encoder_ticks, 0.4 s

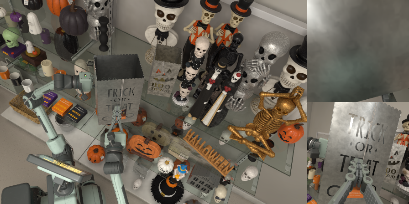R joints 131 24 -53 87 -77 41 27, 356 117 1542, 26 95 17, 96 -27 1, 0. L joints 23 138 42 85 -60 64 -62, 383 283 1531, 99 -8 -10, -10 -2 -99, 44. Torso joints 273. Camera 193 -443 2412, 30 52 -80, 94 -30 16
3534,2326,1450,3043,1170,2515,2354,0,2315,3620,2525,3017,1369,2781,1343,44,273

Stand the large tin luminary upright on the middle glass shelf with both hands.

3432,2417,1432,3216,1122,2442,2393,0,2364,3573,2483,3233,1310,2684,1460,44,273
